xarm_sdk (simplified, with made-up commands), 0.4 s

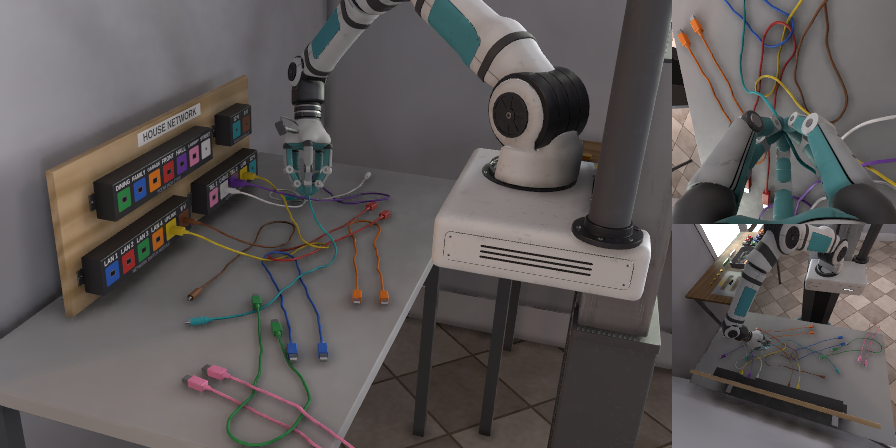R 533 -265 97, -17 43 -89, 34 -82 -46, 4, tips 0 -10 145, 8 -3 145, 6 7 145, -6 7 145, -8 -4 145. Base. Camera -9 1155 707, 29 -86 -41, -94 -33 3
arm.set_servo_cartesian([533.3, -264.7, 96.6, -152.4, -0.3, 22.5])
arm.set_gripper_position(21)
arm.move_thumb(0.0, -10.5, 145.1)
arm.move_index(8.2, -3.2, 144.9)
arm.move_middle(6.3, 7.3, 144.8)
arm.move_ring(-6.5, 7.4, 144.9)
arm.move_little(-8.3, -3.7, 144.5)
base.move(0.0, 0.0, 0.0)

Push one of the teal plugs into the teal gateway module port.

arm.set_servo_cartesian([483.0, -226.4, 113.4, -151.8, -0.2, 28.1])
arm.set_gripper_position(0)
arm.move_thumb(0.0, -0.7, 139.3)
arm.move_index(-6.4, 2.2, 135.3)
arm.move_middle(-3.4, -5.8, 135.1)
arm.move_ring(3.5, -5.1, 135.0)
arm.move_little(5.0, 2.0, 135.7)
